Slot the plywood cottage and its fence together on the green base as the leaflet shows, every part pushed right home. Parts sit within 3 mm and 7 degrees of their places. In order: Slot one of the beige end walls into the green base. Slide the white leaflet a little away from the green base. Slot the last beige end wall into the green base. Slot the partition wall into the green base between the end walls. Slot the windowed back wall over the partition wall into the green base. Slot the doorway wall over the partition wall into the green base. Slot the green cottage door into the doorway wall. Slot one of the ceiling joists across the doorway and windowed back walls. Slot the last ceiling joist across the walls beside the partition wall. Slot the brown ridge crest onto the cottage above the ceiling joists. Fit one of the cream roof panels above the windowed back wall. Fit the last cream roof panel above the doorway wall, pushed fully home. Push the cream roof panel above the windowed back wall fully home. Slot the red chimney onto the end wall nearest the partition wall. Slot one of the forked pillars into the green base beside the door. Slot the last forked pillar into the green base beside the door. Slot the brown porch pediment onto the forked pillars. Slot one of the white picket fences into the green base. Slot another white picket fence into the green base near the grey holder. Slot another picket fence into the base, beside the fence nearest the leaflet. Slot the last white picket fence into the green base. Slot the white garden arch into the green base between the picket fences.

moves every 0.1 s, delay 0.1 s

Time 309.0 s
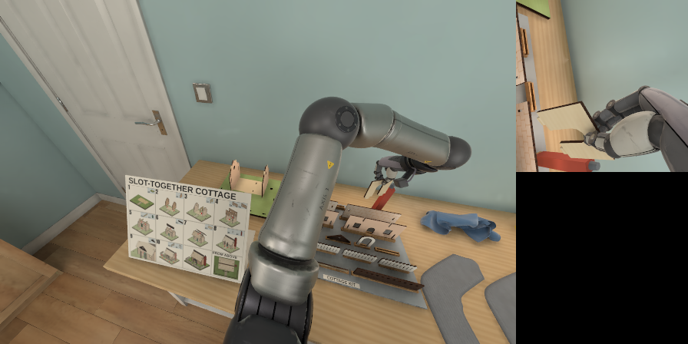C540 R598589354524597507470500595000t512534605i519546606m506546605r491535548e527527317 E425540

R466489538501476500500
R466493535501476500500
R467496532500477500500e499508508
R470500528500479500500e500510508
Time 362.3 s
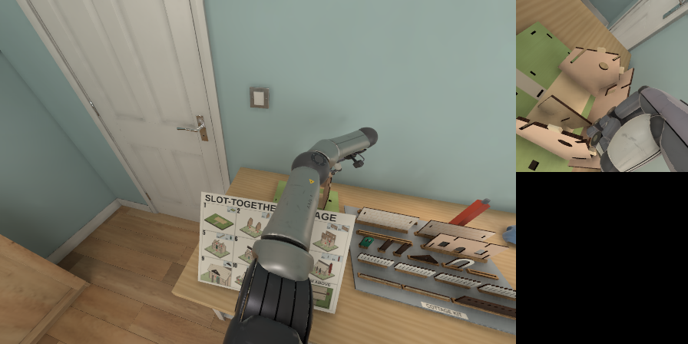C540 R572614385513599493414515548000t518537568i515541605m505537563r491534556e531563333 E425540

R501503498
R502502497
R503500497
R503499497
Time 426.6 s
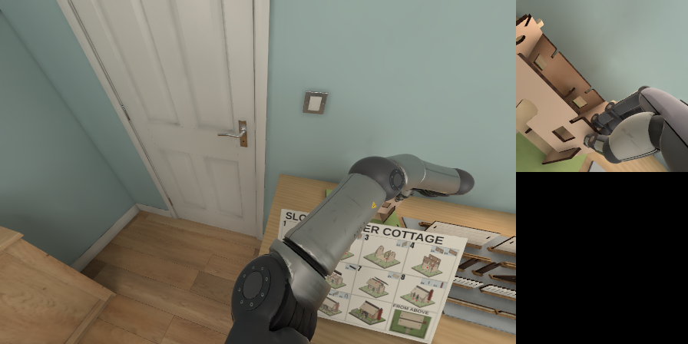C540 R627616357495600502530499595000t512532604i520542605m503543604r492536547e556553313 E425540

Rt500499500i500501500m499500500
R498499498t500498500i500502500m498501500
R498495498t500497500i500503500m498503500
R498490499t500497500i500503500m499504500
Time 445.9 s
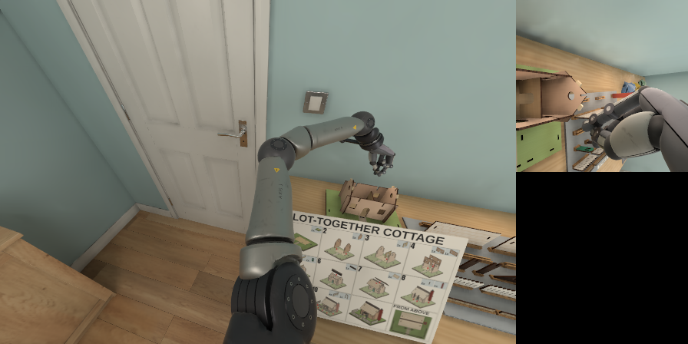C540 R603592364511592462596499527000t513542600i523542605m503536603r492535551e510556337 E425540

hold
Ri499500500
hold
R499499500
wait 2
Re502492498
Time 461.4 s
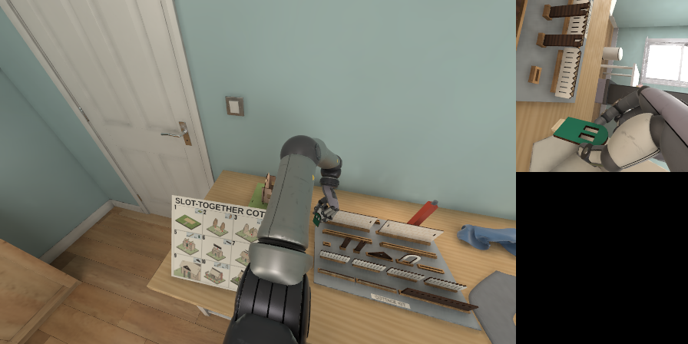C540 R555629346445580477537499407015t513520604i512557605m506538553r492536547e524552333 E425540

R485496509500524501500
R485497509500524501500
R485498509500524500500
R485498509500524501500
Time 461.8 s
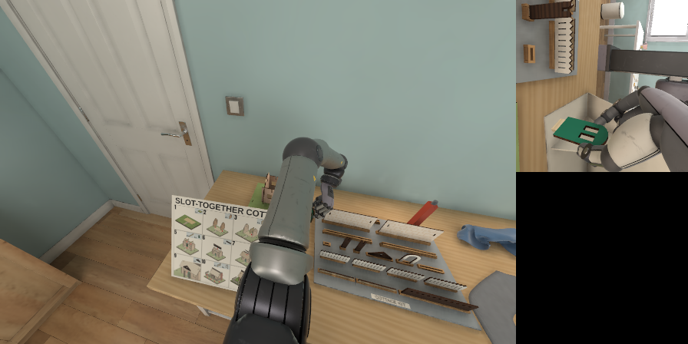C540 R550628350440580494509500400015t513520604i512557605m506538553r492536547e525554333 E425540

R485498510500524501500
R485498510500524501500
R485499510500524500500
R484499510500524500500
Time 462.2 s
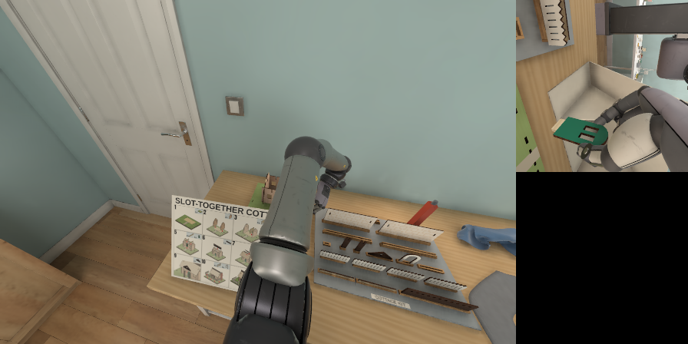C540 R545627355440579512480499402015t513520604i512557605m506538553r492536547e526553333 E425540

R484500510500524500500
R484500510500524501500e497493498
R484501510501525501500
R484501510501524500500
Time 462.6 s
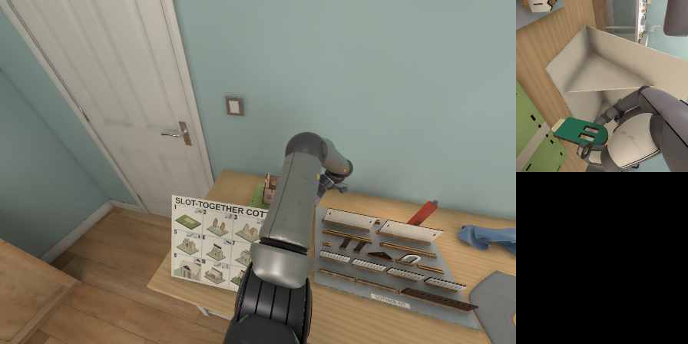C540 R540628359445579528453499412015t513520604i512557605m506538553r492536547e526549331 E425540

R484502511500524500500
R484502511500524500500
R485503511500524500500
R485503511501524500500
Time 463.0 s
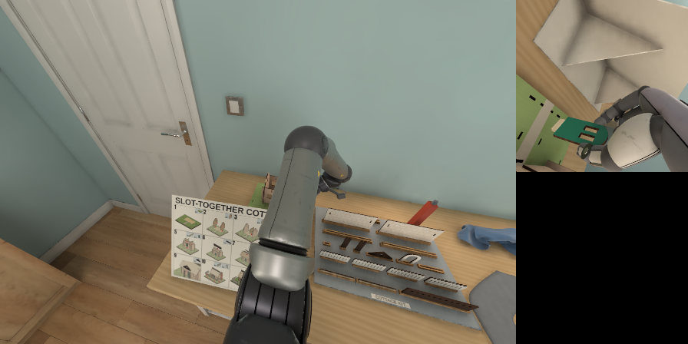C540 R536629364456579543430499429015t513520604i512557605m506538553r492536547e525545330 E425540

R485503511501524500500e495489496
R485504511501524501500e494489496
R485505511501524501500
R485506511500524500500
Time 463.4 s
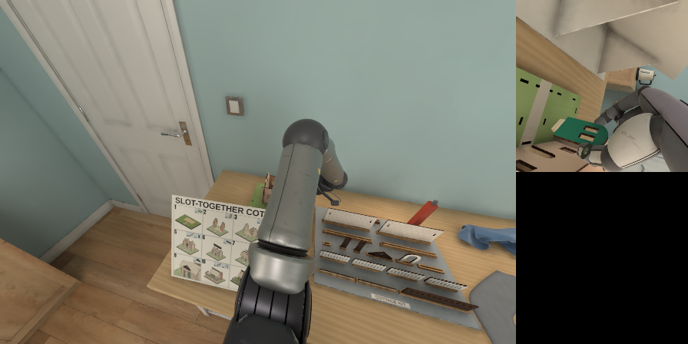C540 R531630368470578555412499452015t513520604i512557605m506538553r492536547e523541328 E425540

R485507511500524500500
R485508511500524500500
R486509511501524500500e497493496
R487510510501524500500e497495498
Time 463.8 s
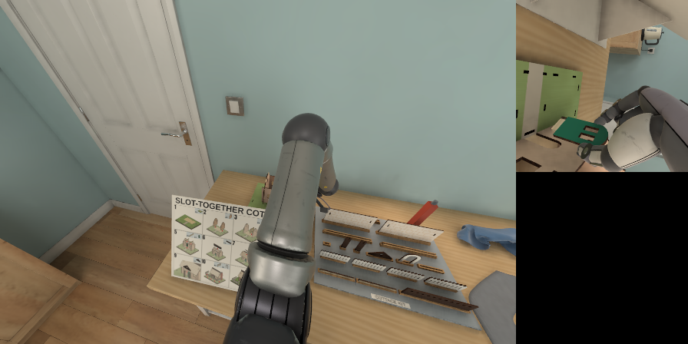C540 R527633373486578561402499479015t513520604i512557605m506538553r492536547e523537326 E425540

R488511510501524500500
R489513509501524500500
R490516508500523500500
R492517505500521499500
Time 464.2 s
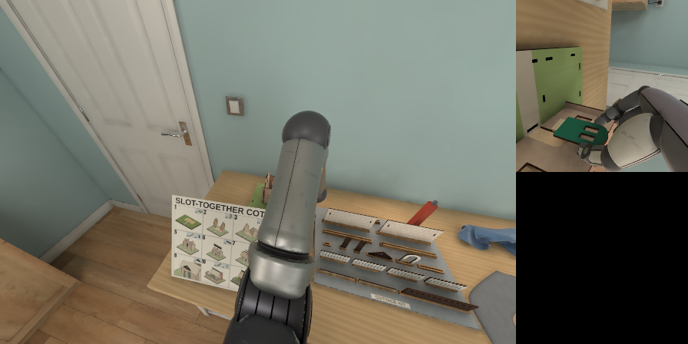C540 R524637376504577563400499508015t513520604i512557605m506538553r492536547e522536326 E425540

R493517503500518499500e501507504
R495513501500513499500
hold
R499502500500503500500
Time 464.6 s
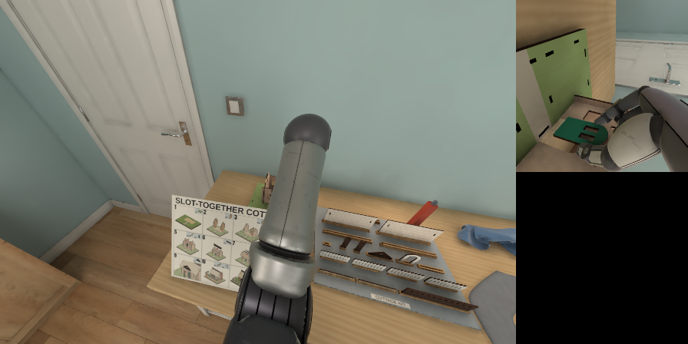C540 R522643378517577561404500527015t513520604i512557605m506538553r492536547e523537326 E425540

hold
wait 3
R500500500
R500501501
R501502502
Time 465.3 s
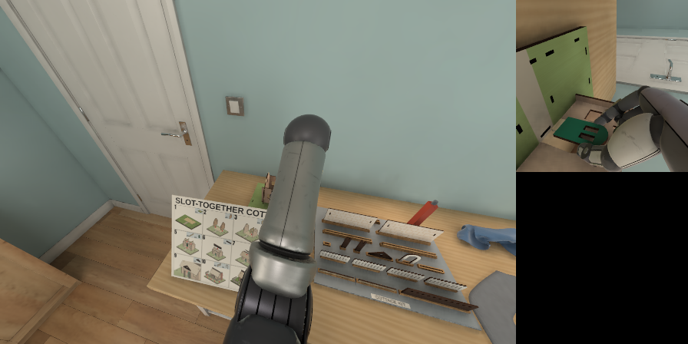C540 R522643378518577561404500529015t513520604i512557605m506538553r492536547e523538327 E425540

R501503503501499499500
R502503504t500517495
R502504504
R502503503500500499500
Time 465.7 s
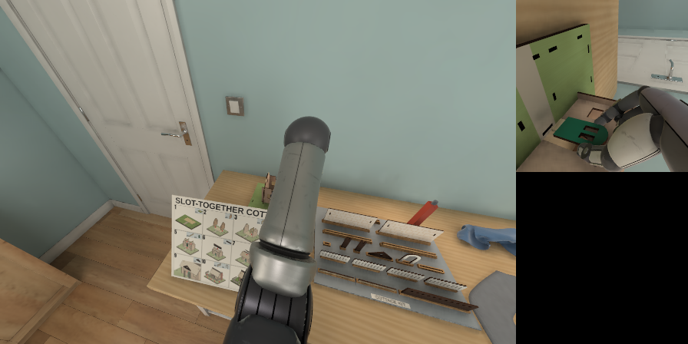C540 R523645379518577561404500528015t513520604i512557605m506538553r492536547e524539327 E425540

R501504503
R501503503500499499500
R501503503
R501502502
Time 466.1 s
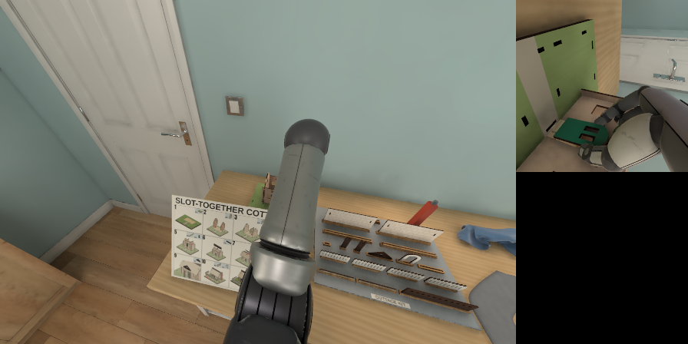C540 R524646381518577561404501528015t512520604i512557605m506538553r492536547e524541328 E425540

R500502501
R499502500
R499503500
R499503500
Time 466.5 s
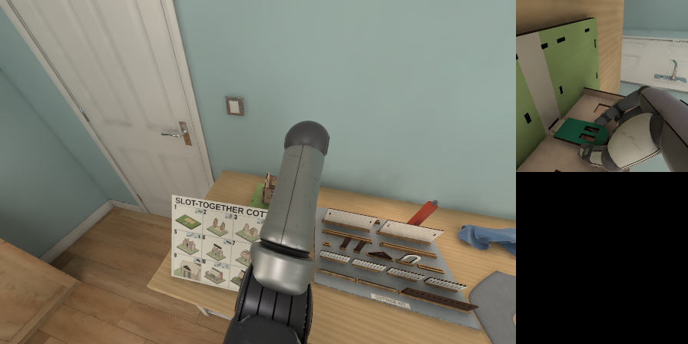C540 R524647381518577562404501527015t512520604i512557605m506538553r492536547e524542329 E425540

R499503500
R500502499
R499499500
Rt503516496
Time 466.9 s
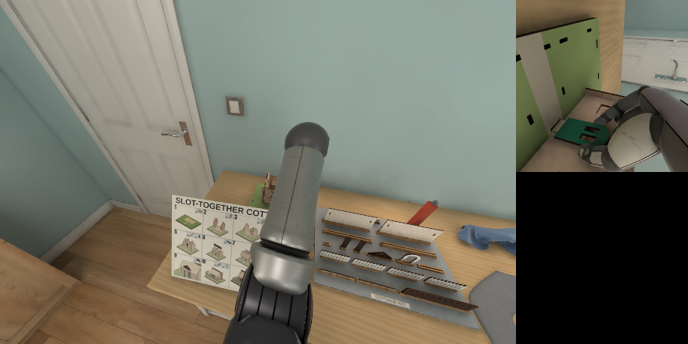C540 R524648381518577562404501527015t511520604i512557605m506538553r492536547e525543329 E425540

R499499500
hold
hold
hold
hold
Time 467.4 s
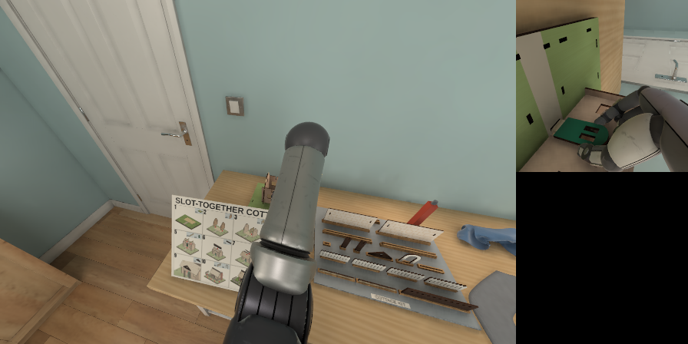C540 R524648381518577562404501527015t512520604i512557605m506538553r492536547e525543329 E425540

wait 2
R499497499
R499495498
R499494498
R499494498
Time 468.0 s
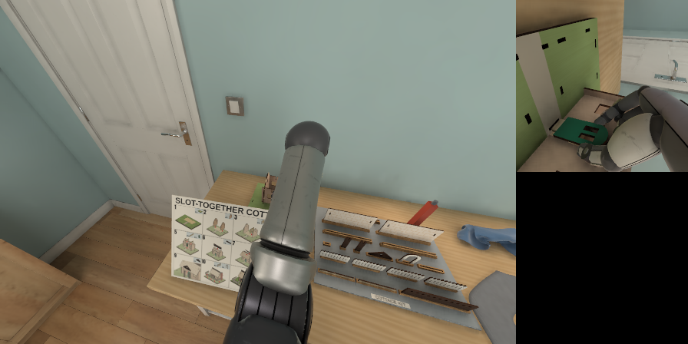C540 R524647381518577562404501527015t513520604i512557605m506538553r492536547e525542328 E425540

R499495498
hold
hold
hold
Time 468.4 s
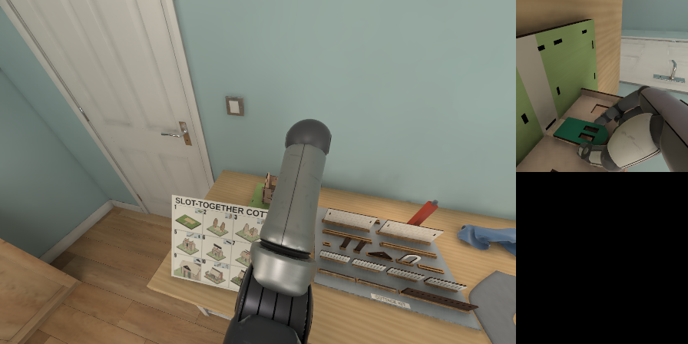C540 R524646381518577562404501527015t513520604i512557605m506538553r492536547e525541328 E425540

hold
R499500500
R499502500499500499500
R499503501
hold
R500502500499500500500
R500502499
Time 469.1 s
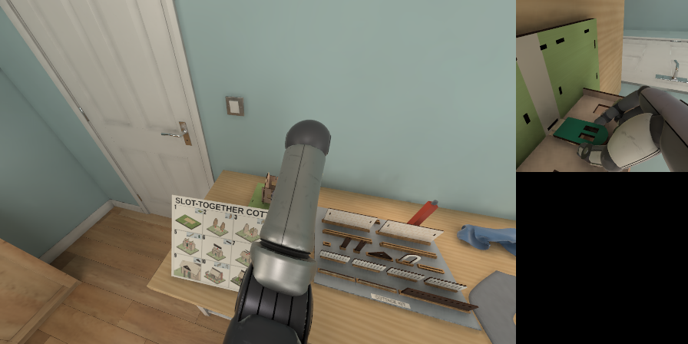C540 R524647381519577561404502527015t513520604i512557605m506538553r492536547e525541328 E425540

R500502499
R499502499
R499503499
R499503499
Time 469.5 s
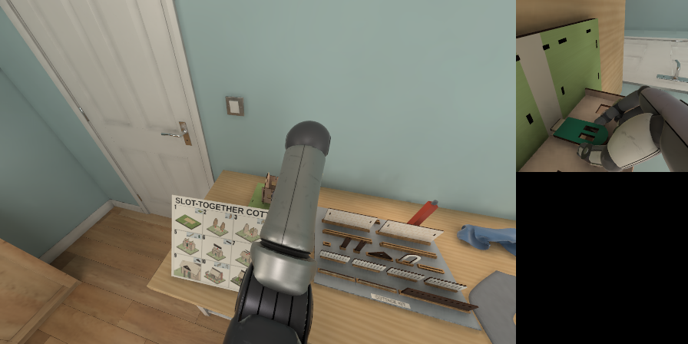C540 R524648381519578560404502527015t513520604i512557605m506538553r492536547e525542328 E425540

R499503499
R499502500
R499502500
R499502500
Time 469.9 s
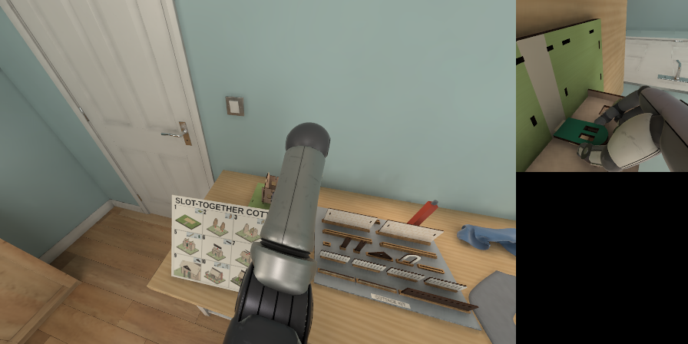C540 R524649381519578560404502527015t513520604i512557605m506538553r492536547e525543329 E425540

R499502499
R499502499
hold
hold
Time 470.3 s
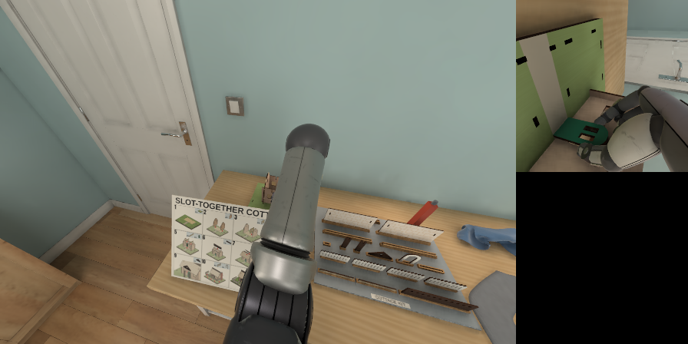C540 R524650381519578560404502527015t513520604i512557605m506538553r492536547e525544329 E425540

hold
Rt500509498i501492498
Rt501500500i500499500
Rt500498500i500502500
Rt500497500i500503500
Rt500497500i500504500
Rt500496500i500505500m500499502r500499502
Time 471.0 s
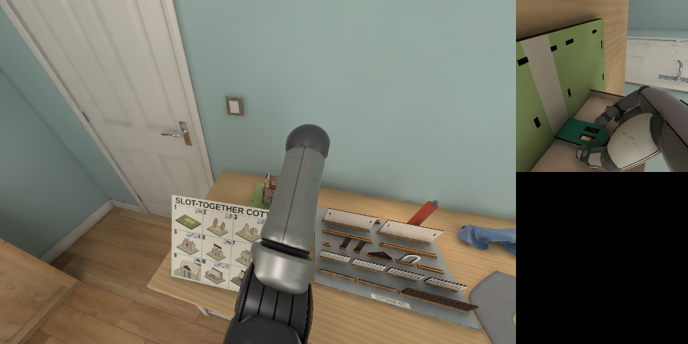C540 R524650381519578560404502527019t512517604i512559605m506538553r492536547e525544329 E425540

Rt500497500m500500505r500499504
Rr500499504
Rm500500505r500499505
Rm499500504r500499504
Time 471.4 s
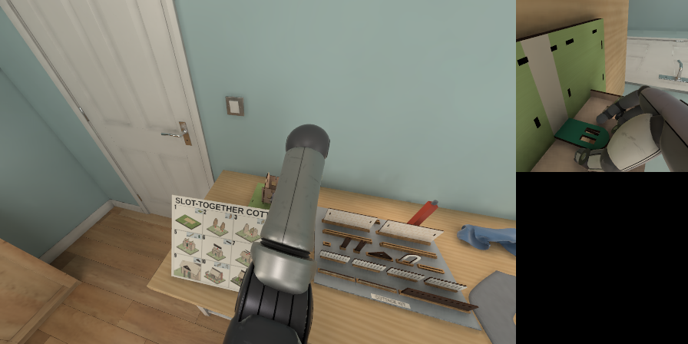C540 R524650381519578560404502527024t512514604i512564605m506537557r492535551e525544329 E425540

Rm499499504r500499504
R499498499r500500502
R500496499
R500492499
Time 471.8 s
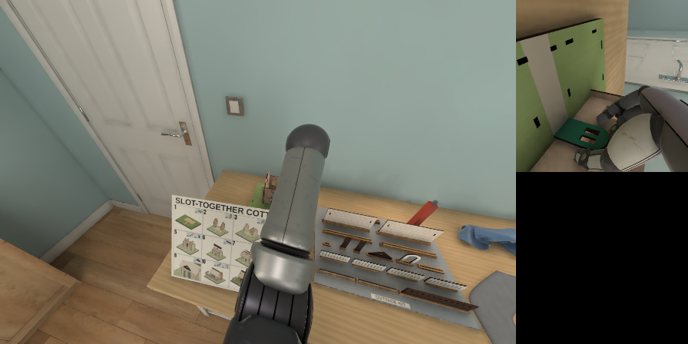C540 R524650381519578560404502527024t512514604i512564605m505536562r492534555e525544329 E425540

R500489499e496492497
R499486499
R499486499t500508500i500492500
R499487499t500512500i500488500
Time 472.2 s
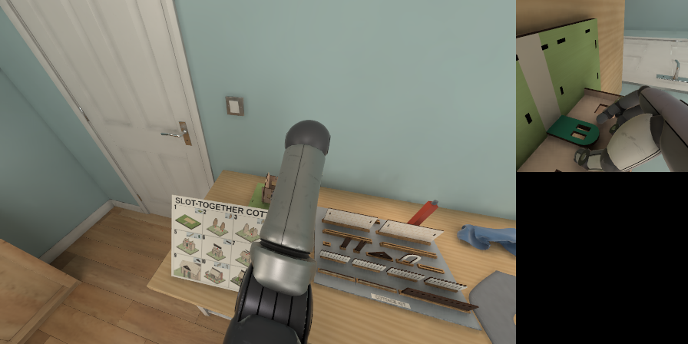C540 R524646381519578560404502527024t512514604i512564605m505536562r492534555e525541328 E425540

R500490499t500512500
R500493500t501506499i501494499
Rt500501500i500497500
Rt501503499i501494499
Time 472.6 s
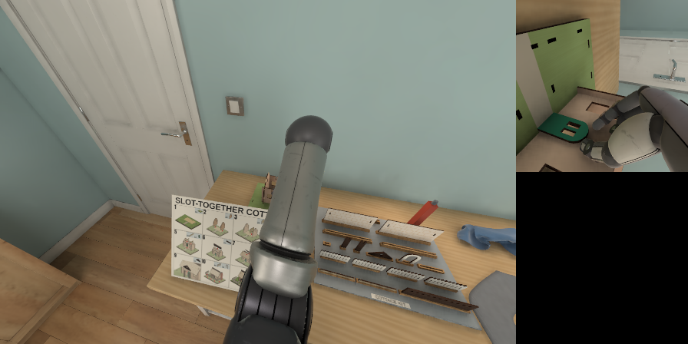C540 R524643381519578560404502527007t513525604i513553605m505536562r492534555e524538327 E425540

R499499499t501513496i502485495m500500498r500500498
Rt500501500i500498500m500500501r500500501
Rt500508498i501493498m500500499r500500499
Rt499494502i498509503m500500501r500500501
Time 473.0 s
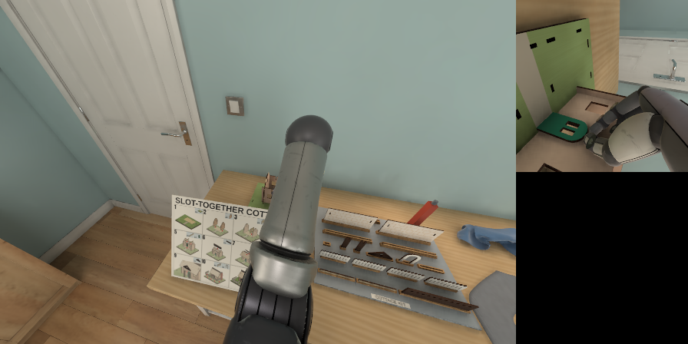C540 R524643381519578560404502527000t513531603i514545603m505536561r492534555e524538326 E425540

hold
Ri499508502
hold
hold
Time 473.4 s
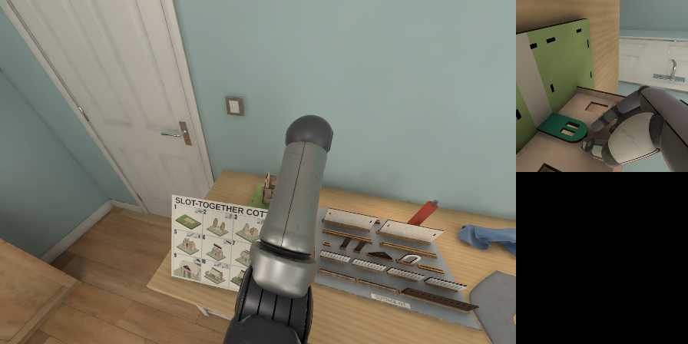C540 R524643381519578560404502527004t512527604i513551605m505537562r492534555e524538326 E425540

R499492499
R499484499
R499476499e494482490
R499471499e492479488
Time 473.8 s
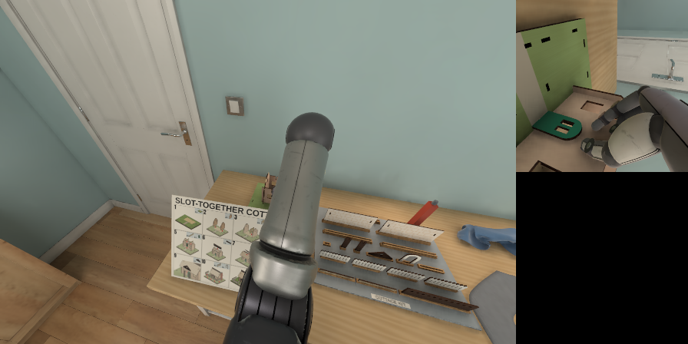C540 R524640381519578560404502527005t512526604i513552605m505537562r492534555e524536325 E425540

R500471499e492479487
R501474497e495481487
R505481490e497486489
R510488481500499500500e500490491
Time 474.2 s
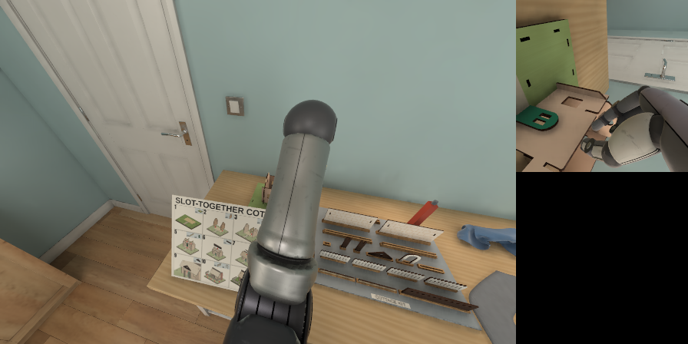C540 R524631381519578560404502527005t512526604i513552605m505537562r492534555e522530321 E425540

R516495473497493500500e502495495
R520498468494486501500e504501500
R523501465492481501500e505506504
R524503463490479502500e505510507
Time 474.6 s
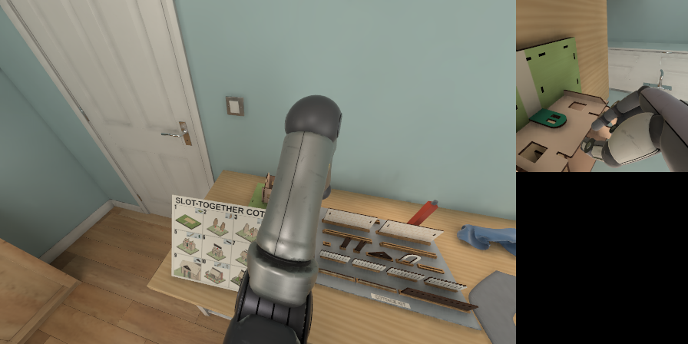C540 R530629372513580559402503517005t512526604i513552605m505537562r492534555e522527319 E425540

R523504462490478501500e504513509
R522504464490479500500
R519504468491480499500
R516503474492483499500
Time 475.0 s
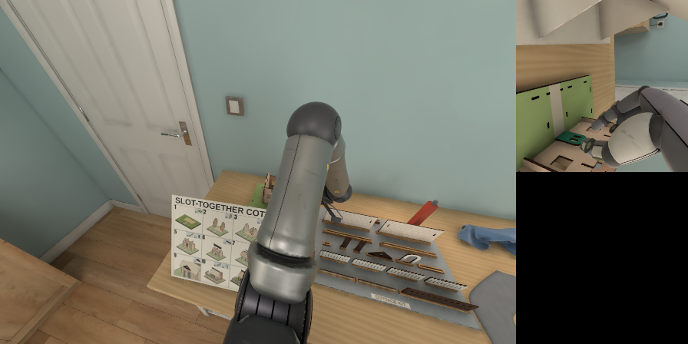C540 R538631359498586551400502492005t512526604i513552605m505537562r492534555e524530321 E425540

R510502483495489500500
hold
hold
hold
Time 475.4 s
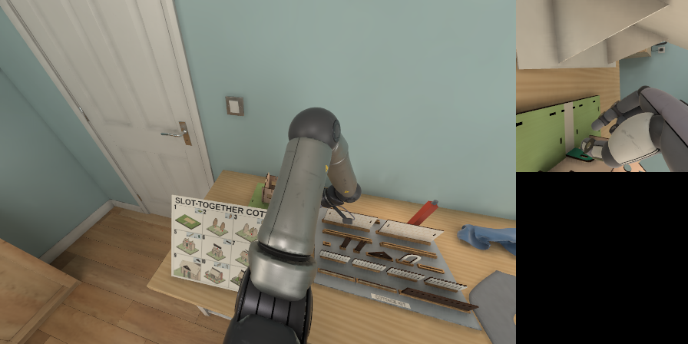C540 R541632354492589545402501479005t512526604i513552605m505537562r492534555e525533323 E425540

hold
Rt500499501i500502501m500500501
Rt500492502i500511502m500501508
Rt500479502i500523501m499512529
R499499499t501471500i503527500m499531540
Rt501471497i506526497m499549534
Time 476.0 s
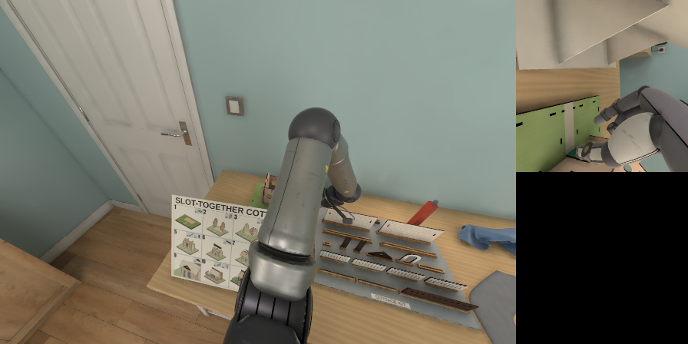C540 R541632354492589545402501479026t512514607i513567607m504540580r492534555e525533323 E425540

Rt500480497i505517497m501538518
Ri504509497m502525502
Rm501512499
hold
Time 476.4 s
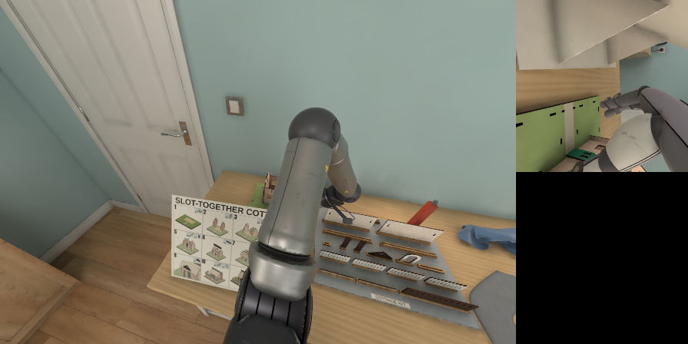C540 R541632353492589545402501479081t512490603i519587605m505584606r492534555e525533323 E425540

Rm500504500
Ri501503499
hold
R500500498499499499500t500510501i501495500m500494500
R504501493498495499500t500516501i500489500m500488500
R508502486496491499500t500515501m500488500
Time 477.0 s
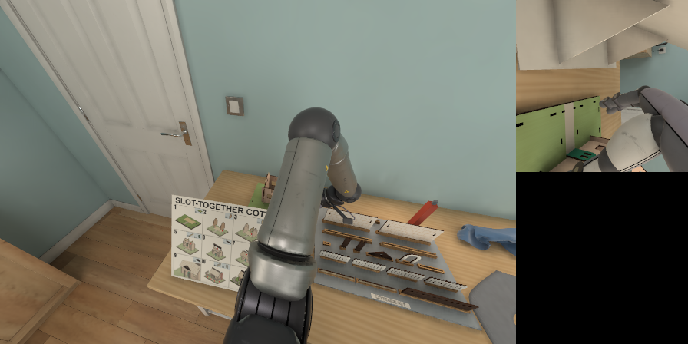C540 R541632353492589544402502479079t512494604i520584606m505587605r492534555e525533323 E425540

R512503479495486499500t500512500i500494499m500488500
R515504474493483498500t500513500i500493499m500488500
R517505471492480497500t500514500i500489500m500488500
R519505469491479496500t500513500i500489500m500488500e498515510
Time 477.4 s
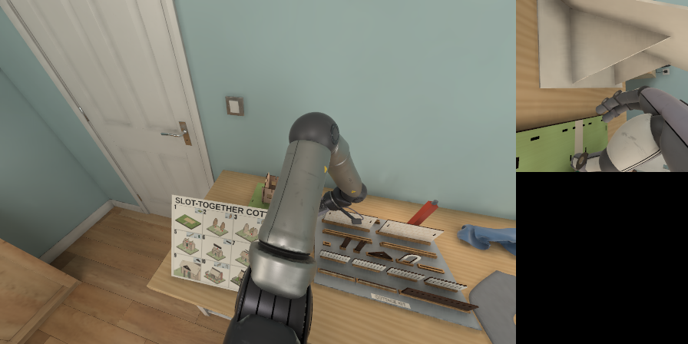C540 R545633346487592537407501463049t512511605i520573605m505571605r492534555e525536325 E425540

R519506468491478495500t500511500i500488500m500488500
R519507468491478494500t500508500i500488500m500488500
R518507469492477494500t500503500i500489500m500495500
R517508469492477494500t500503500i500494500m500495500
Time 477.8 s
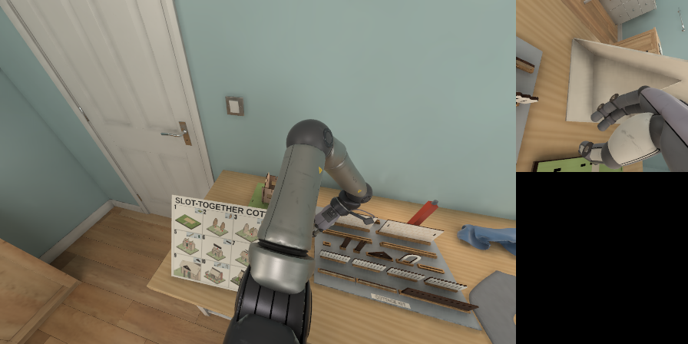C540 R552636335484596523420501440022t512523605i520558606m505557606r492534555e525541328 E425540

R517508469493478493500t501503499i500498499m500497499
R516509469493478493500t500499500i500499500m500499500
R516510469494478492500t500503499i500497499m500498499
R516511470494477492500t500499500i500500501m501500500
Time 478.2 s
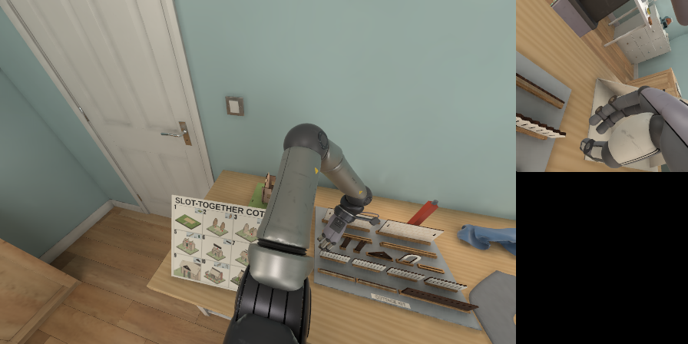C540 R559639324487599511439501421016t513525604i520554605m505554605r492534555e524544330 E425540

R515512471495477491500t500504499i500499499m500498499
R514514472495478491500t501508498i500497499m500496499r500500498
R513517474496480492500t500499500i500499499m500501500r500500501
R511519478497483493500t500501500i500498500m500499500r500500499
